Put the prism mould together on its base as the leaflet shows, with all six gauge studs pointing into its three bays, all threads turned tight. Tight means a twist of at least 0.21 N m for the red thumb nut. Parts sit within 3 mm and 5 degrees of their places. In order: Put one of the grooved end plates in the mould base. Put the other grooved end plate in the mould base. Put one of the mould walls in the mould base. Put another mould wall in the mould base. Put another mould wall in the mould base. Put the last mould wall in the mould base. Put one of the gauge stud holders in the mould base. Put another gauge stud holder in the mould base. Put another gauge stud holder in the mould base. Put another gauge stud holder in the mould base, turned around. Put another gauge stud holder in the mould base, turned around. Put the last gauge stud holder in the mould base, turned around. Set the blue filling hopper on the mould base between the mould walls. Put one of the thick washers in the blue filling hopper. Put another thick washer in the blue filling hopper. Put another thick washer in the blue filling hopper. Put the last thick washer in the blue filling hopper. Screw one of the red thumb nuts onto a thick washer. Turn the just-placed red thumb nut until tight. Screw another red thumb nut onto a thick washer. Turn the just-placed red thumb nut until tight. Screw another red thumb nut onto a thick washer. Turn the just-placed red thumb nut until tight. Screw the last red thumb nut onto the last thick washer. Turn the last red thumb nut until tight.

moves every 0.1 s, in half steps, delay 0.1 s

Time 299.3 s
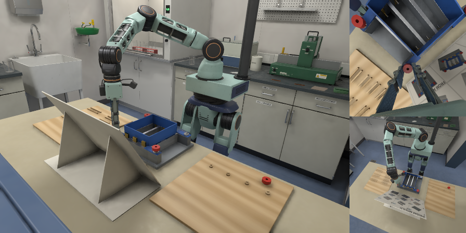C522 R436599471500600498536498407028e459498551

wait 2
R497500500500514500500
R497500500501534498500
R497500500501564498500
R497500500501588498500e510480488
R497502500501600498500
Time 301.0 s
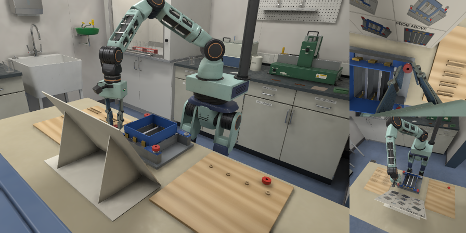C522 R436599471499600498410500543028e470482538

R499500502500606497500
R499500502500606497500e518484479
R499500502500608497500
R499500502500608497500
R499500502500606500500e521486476
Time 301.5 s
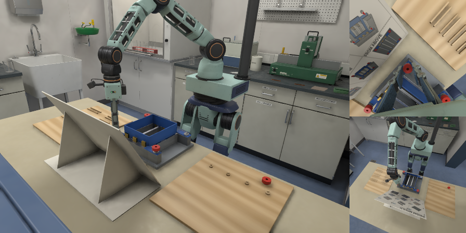C522 R436599471501600498500502600028e476477531

R499500502500606500500
R499500502501608498500
R499498502501606498500
R499498502501606498500e522492474
R499496502501606498500
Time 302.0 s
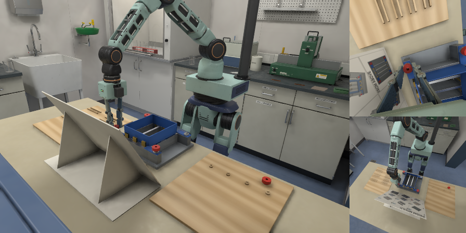C522 R436599471500600497580502560028e482474524

R499496502503604497500
R499496502503594497500
R497494500501580498500
R497494500500548500500
Re499498502
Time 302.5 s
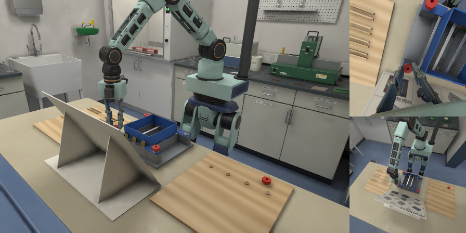C522 R437599471500600498598500479028e487473517

hold
hold
R500500500500500500500
hold
hold
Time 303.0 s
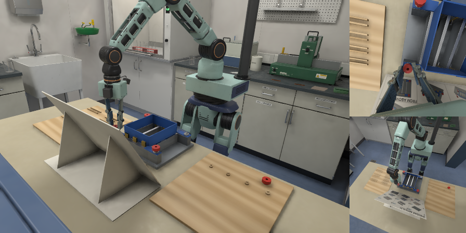C522 R437599471500600498597500475028e487473517

hold
R499496502500482500510
R497496500500462500500
R497496500500436500500
R502500501500414500500
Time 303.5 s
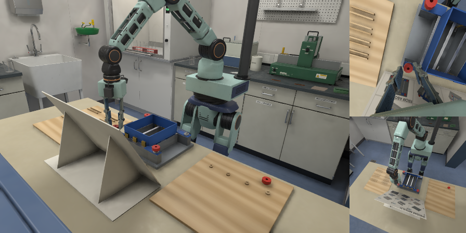C522 R436599471500600498600500503038e485474519

R503500500499400502500
R500500500499394502500e475506532
R500500500499392502500
R500502500499394502500
R501502498499392502500e475512529
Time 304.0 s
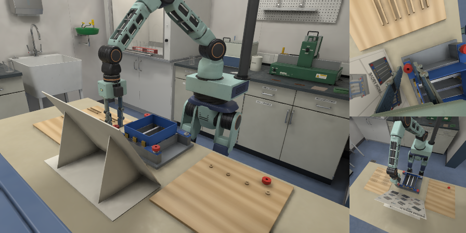C522 R436599471500600498552502586038e480475527

R500500500500394503500
R499500502502394501500
R501502498500396500500e474518530
R500502497499394502500
R499500502499392502500
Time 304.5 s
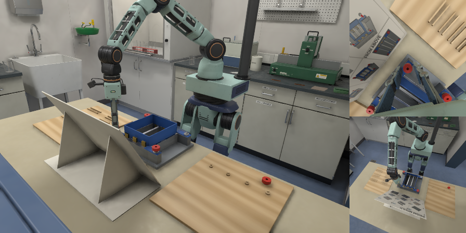C522 R436599471500600498445502584038e473479534

R500500500499394502500e477520527
R500500500500394503500
R500502500500394503500
R501500498500394500500e478526526
R500500500500394500500
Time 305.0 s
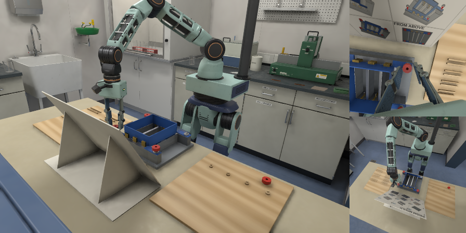C522 R436599471500600498400500507038e467485541

R499502502499394502500
R501502498500392503500e482526521
R501500498500392503500
R500500500499394502500
R500500500499394502500e484528518
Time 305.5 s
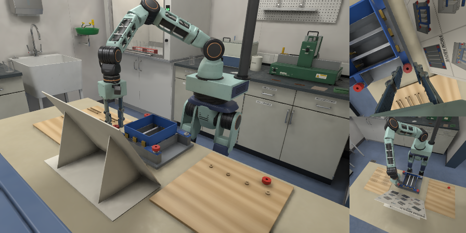C522 R436599471500600498451498413038e463491547

R500502500499394502500
R500502500500398503500
R500500500500404503500e488524514
R501500498500420500500
R499500502500454500500
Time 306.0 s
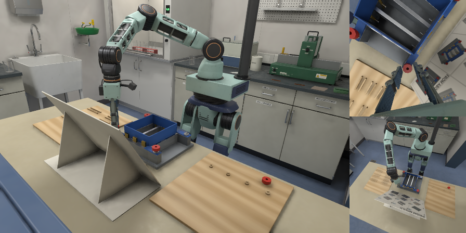C522 R436599471500600498530498405038e459498551

hold
hold
R500500500500500500500
hold
hold
R500500500500516500480
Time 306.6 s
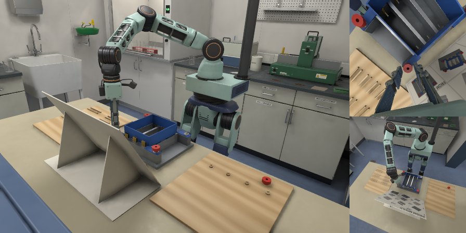C522 R436599471500600498537498407038e459499551

R500500500500536500500
R501500498500562500500
R500500500501586498500e509482489
R500500500500600497500
R500500500500606497500
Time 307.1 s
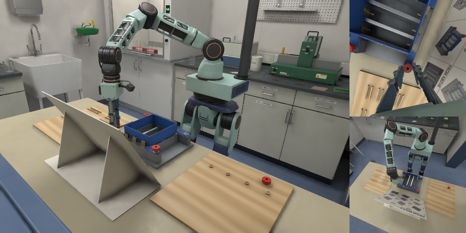C522 R436599471500600498473498404029e461494549

R500502500501606498500e513478482
R500502500501606498500
R500500500501608498500
R500500500501608496500e515478479
R498500499501606496500
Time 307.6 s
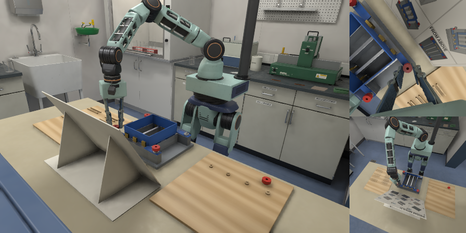C522 R436599471500600497402500483029e466487544

R498500499501608496500e515482476
R498500499501608498500
R498500499501602498500
R498500499500578497500e512490484
R497500500500550497500
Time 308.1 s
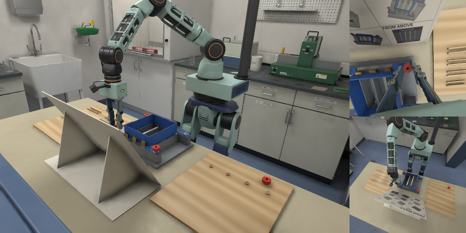C522 R437599471500600498421501561029e471481537

R497500500500536497500
R497500500498536499500
R497500500498536499500
R497500500498540499500
R497500500500566497500e508494488
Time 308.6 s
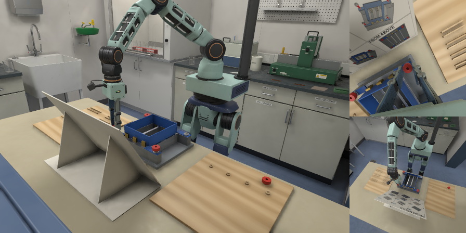C522 R437599471500600498448502585029e473479535

R497500500500588497500
R497500500498574499500
R496500502500550500500
R496500502500538500500
R496500502500536500500
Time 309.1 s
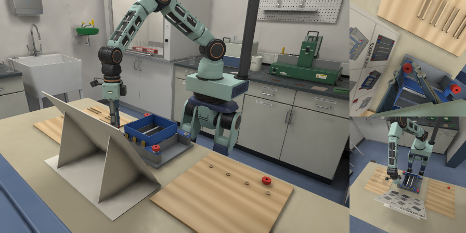C522 R437599471500600498505502600029e476477530

R496500502500536500500e504498495
R496500502500540500500
R496500502500564500500
R496500502500592500500
R496500502501604498500e521490476
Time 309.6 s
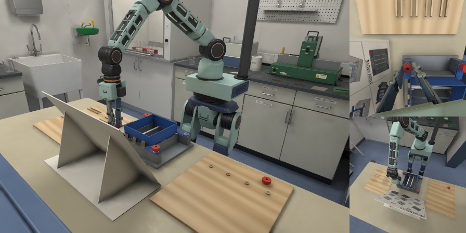C522 R437600471500600498557502582029e479476526

R497500503501608498500
R497500503503608500500
R497500503503606500500e522496471
R497500503503594497500
R497500503503580497500
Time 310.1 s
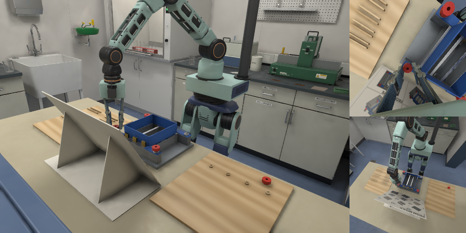C522 R436600471500600497600500497029e485474519

R497500503501548498500
hold
hold
R497500503502484501510
R497500503502464501500
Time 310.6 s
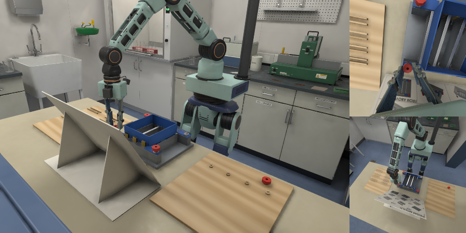C522 R436600471499600498598500480032e487474518

R500500503500436500500
R502502501500412500500
R503502500500400500500e474506530
R501500498500394500500
R500500500499392502500
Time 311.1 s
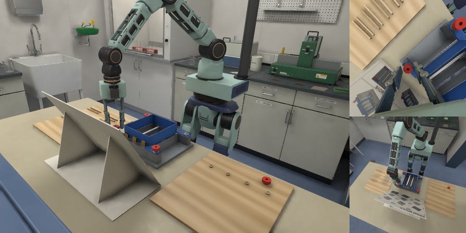C522 R436600471500600498582501558039e481475524

R500500500499394502500
R500500500499394502500e475512532
R500500500499392502500
R500500500500392503500
R501500498500392503500e477516527
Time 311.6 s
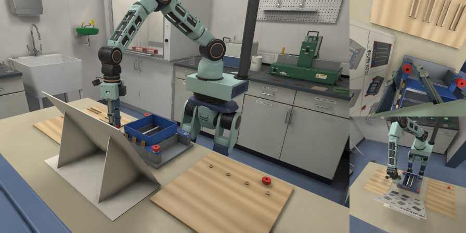C522 R436600471500600498493502600039e475478531

R501500498500394500500
R499502502500394500500
R498500499499394502500
R501500498499394502500e477522527
R500500500499394502500
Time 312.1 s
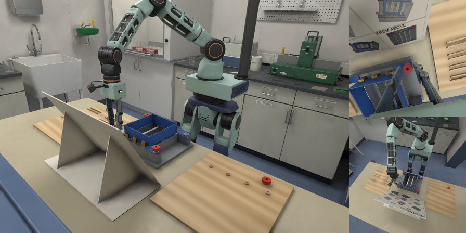C522 R436600471500600498407501537039e469483539

R499502502500392503500
R500500500500392503500e480526523
R503500500500394500500
R499500502500394500500
R500500500500394503500
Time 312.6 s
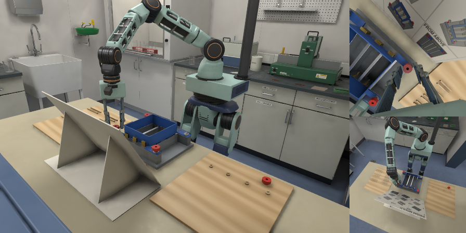C522 R436599471501600498415500448039e464490545

R501502498499394502500e483526520
R500500500499394502500
R499500502499394502500e486528520
R501500498500396503500
R501502498500404503500
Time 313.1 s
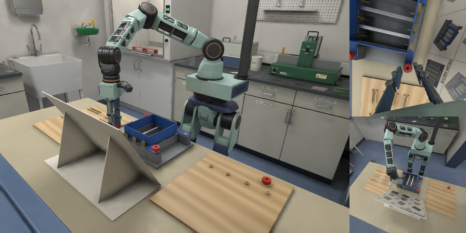C522 R436600471500600498499498400039e460497550

R501500498499420502500
R499500502500454500500e492516509
R500500500500486500500
R500502500500498500500
hold
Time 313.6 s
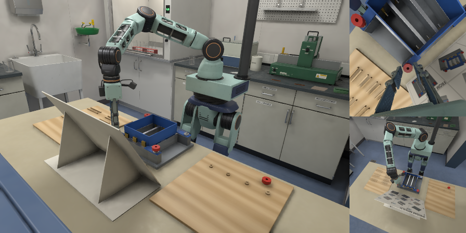C522 R436600471500600498537498407039e459499551

hold
R500500500500516500479
R500500500500536500500
R500500500500562500500
R500500500501586498500
R500500500500602497500e510480488
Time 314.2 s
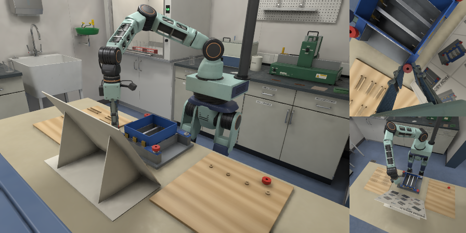C522 R436600471500600498492498400028e460496549

R500500500500606497500
R500500500501606498500
R500500500501606498500e514476483
R500500500501606498500
R500500500500608497500
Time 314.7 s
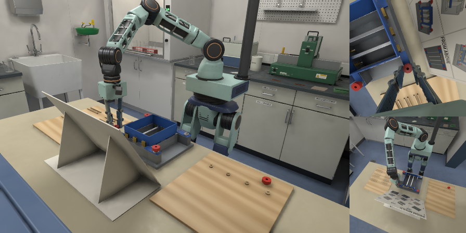C522 R436600471500600498411499454027e465489545

R498500499501606496500e514480480
R498500499501608496500
R498500499501608496500
R497500500500602497500e516484482
R497500500500576497500
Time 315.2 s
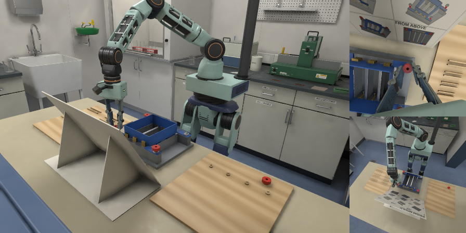C522 R437600471500600498414501551027e469483538

R497500500498550499500
R497500500498538499500
R497500500498536499500
R497500500498534499500
R497500500498538499500
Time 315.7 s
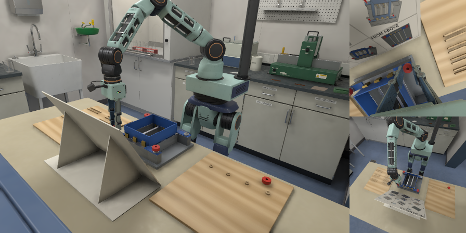C522 R437600471500600498438501579027e472480535

R497500500498566499500e508492491
R497500500498592499500
R497500500500606497500
R497500500500602497500
R496500502500576500500
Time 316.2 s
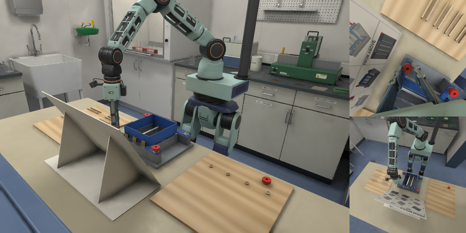C522 R437600471500600498510502599027e477477529

R496500502500548500500e507496492
R496500502500538500500
R496500502500536500500
R496500502500534500500
R497500503501540498500
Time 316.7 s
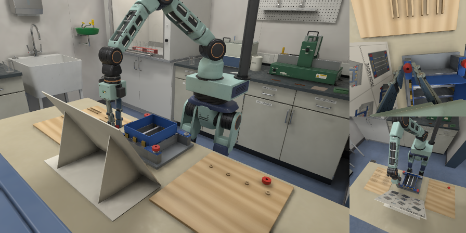C522 R437600471500600498554502584027e479476527

R497500503501564498500
R497500503501592498500e517494477
R497500503503606497500
R497500503503604497500
R497500503503596497500
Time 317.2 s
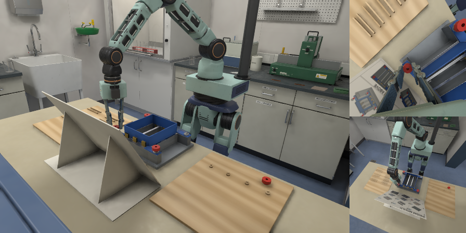C522 R437600471500600498597501524027e484474520

R497500503501580498500e513500482
R497500503501548498500
hold
hold
hold
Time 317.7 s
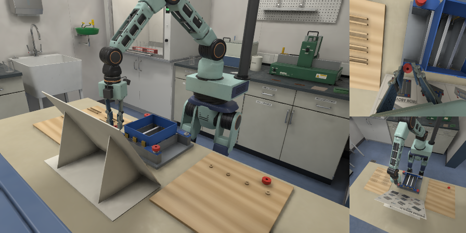C522 R437600471499600498597500476027e486474518

R497500503501484498511
R497500503501464498500
R500500503500436500500
R503500500500412500500
R500500500500400500500
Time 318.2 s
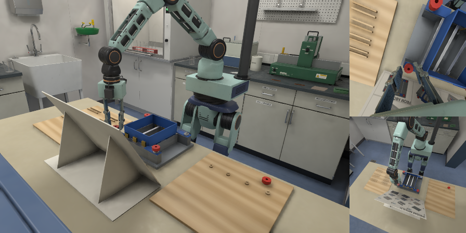C522 R436600471500600498599500512038e484474521

R500502500499394502500e473508532
R502502501499392502500
R502500501499392502500
R501500498499396502500
R500500497499394502500e474516530
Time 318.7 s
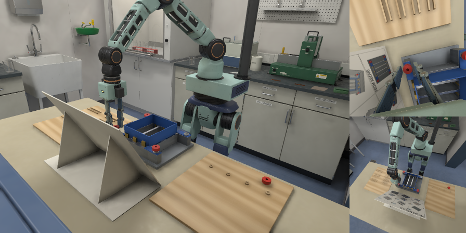C522 R436600471500600498543502590038e478476528

R500500500502392501500
R499500502502392501500
R500500500499392502500e477518530
R500500500499394502500
R500500500499394502500
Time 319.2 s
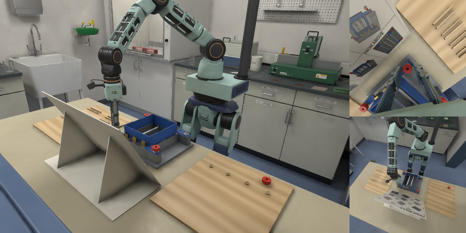C522 R436600471500600498445502584038e471481536

R501500498500394500500e477524527
R500500500499394502500
R499502502500392503500
R500500500500392503500e479526521
R500500497499394502500
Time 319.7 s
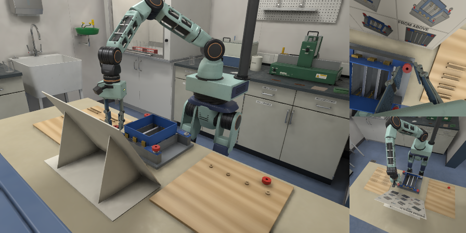C522 R436600471500600498400500497038e466487543

R500502500500394500500
R502500501500392503500
R501500498500394503500e485526521
R500500500499392502500
R497502500499392502500
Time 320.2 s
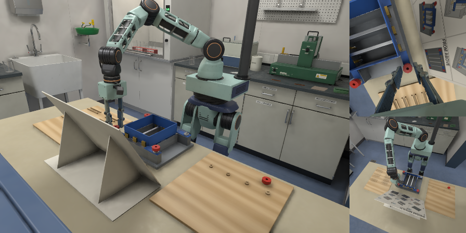C522 R436600471500600498450499413038e461494548

R500500500500396503500
R503500500500404503500e490524512
R501500498500420500500
R499500502500454500500
hold
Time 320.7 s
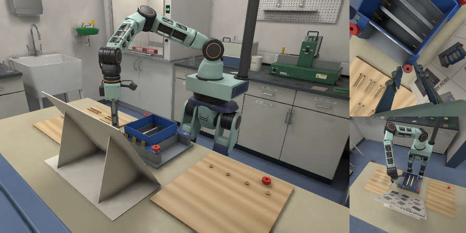C522 R436600471501600498534498406038e459499551

R500500500500498500500
hold
hold
R503500500500516500480
R503500500500536500500
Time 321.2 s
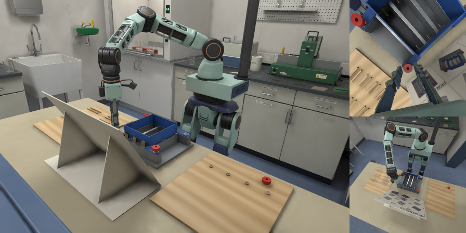C522 R436600471500600498535498406038e459499551

R500500500500562500500e505488494
R497500500501586498500
R497500500500600497500
R499500502501606498500e510478488
R499500502501608498500
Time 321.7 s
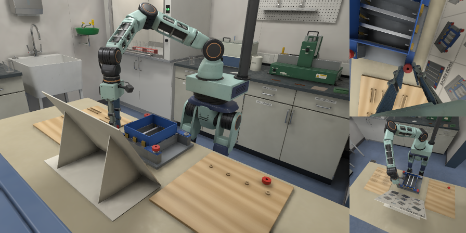C522 R436600471501600498463498407029e461494548

R499500502501606498500
R499500502501608498500
R497500500503606497500e515480479
R497500500501608496500
R499500502501606496500
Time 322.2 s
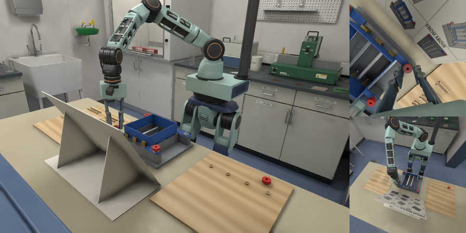C522 R436600471500600498402499483029e466487543

R499500502503608497500e517480477
R499500502503608497500
R499500502500608497500
R499500502500606497500
R499500502500608497500e517484477
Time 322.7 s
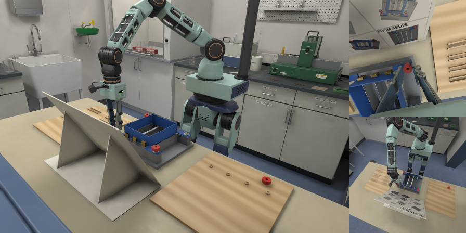C522 R436600471500600498434501575029e472481536

R499500502500608497500
R499500502500606497500
R499500502500606500500
R499500502500608500500e522486474
R499500502501608498500
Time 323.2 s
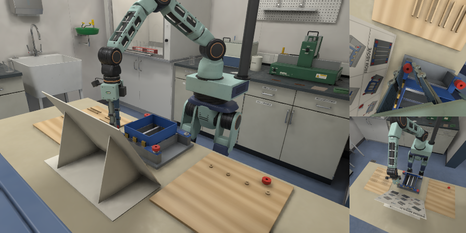C522 R436600471500600498530502595029e477477529

R499500502501606498500
R499500502501606498500
R499500502503608497500e521496473
R499500502503606497500
R499500502503596497500
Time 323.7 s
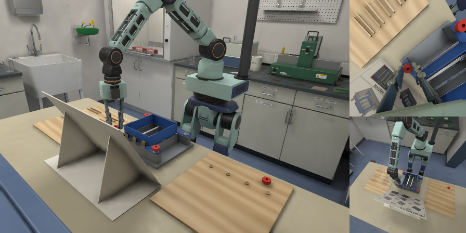C522 R436600471500600498597501523029e484474521

R499500502501578498500
R499500502501546498500
hold
hold
R499500502500484500510
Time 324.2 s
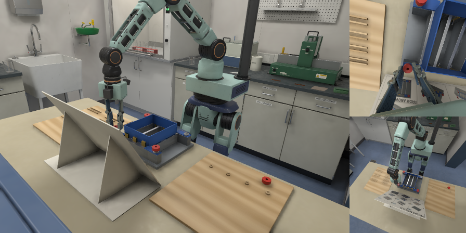C522 R437600471500600498597500476029e486474518

R499500502500464500509
R499500502500438500500e479504521
R500500500500412500500
R500500500500398500500
R501502498499396502500
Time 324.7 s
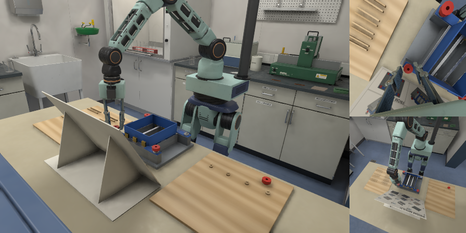C522 R436600471500600498592501540038e482475523

R501502498499394502500e477510530
R500500500500394503500
R500498500500392503500
R501500498500392500500e474514530
R500502500500394500500
